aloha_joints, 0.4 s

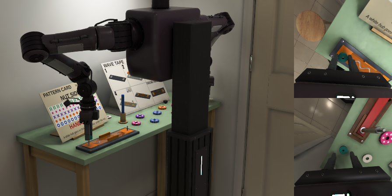R joints 89 90 -127 68 -54 14 -55, 286 -666 45, 0 1 -100, 79 61 0, 45. L joints 84 59 -125 131 -59 -28 11, 264 213 59, 0 0 -100, 57 -82 0, 31. Torso joints 801. Base. Camera -1130 1413 732, 64 -72 -27, -75 -66 0
[1.468, 1.028, -2.187, 2.292, -1.034, -0.489, 0.186, 0.28, 1.550, 1.567, -2.222, 1.189, -0.935, 0.240, -0.961, 0.41, 0.801, 0.000, 0.000, 0.000]

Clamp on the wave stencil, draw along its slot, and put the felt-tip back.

[1.467, 1.027, -2.187, 2.293, -1.035, -0.490, 0.188, 0.23, 1.525, 1.551, -2.238, 1.186, -0.890, 0.251, -0.935, 0.41, 0.801, 0.000, 0.000, 0.000]
